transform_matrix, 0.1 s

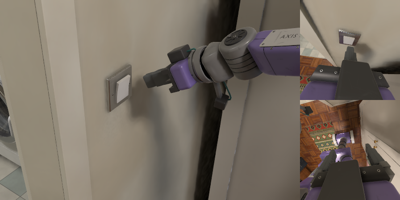R 367 -224 1430, 0 0 -100, 0 -100 0, 94. L 665 -57 1288, 85 0 -52, 0 -100 0, 0. Camera 301 516 1682, 45 -70 -55, -83 -55 2
right matrix: 1.000 0.001 0.000 0.367 0.001 -1.000 0.000 -0.224 0.000 0.000 -1.000 1.430; gripper: 0.094
left matrix: 0.524 0.002 0.851 0.665 0.003 -1.000 0.000 -0.057 0.851 0.003 -0.524 1.288; gripper: 0.000

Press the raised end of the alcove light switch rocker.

right matrix: 1.000 0.001 0.000 0.367 0.001 -1.000 0.000 -0.223 0.000 0.000 -1.000 1.431
left matrix: 0.501 0.002 0.865 0.669 0.001 -1.000 0.001 -0.059 0.865 0.000 -0.501 1.288
